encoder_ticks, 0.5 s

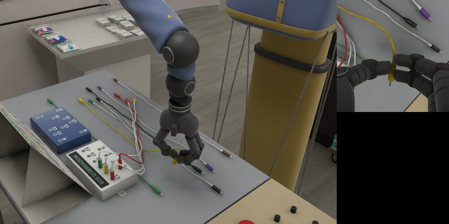R joints 87 12 -113 94 -69 -2 61, 682 53 106, -7 -3 -100, -37 93 0, 1, tips 0 -13 159, 15 10 160, -15 12 160. Torso joints 928. Base. Camera 1382 606 836, -64 -55 -54, -67 75 3
3036,2186,763,3123,1265,2028,2738,1,0,-13,159,15,10,160,-15,12,160,928,0,0,2048

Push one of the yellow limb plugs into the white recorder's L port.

3027,2263,817,3088,1259,2130,3147,0,0,0,151,15,1,155,-15,1,154,926,0,0,2048
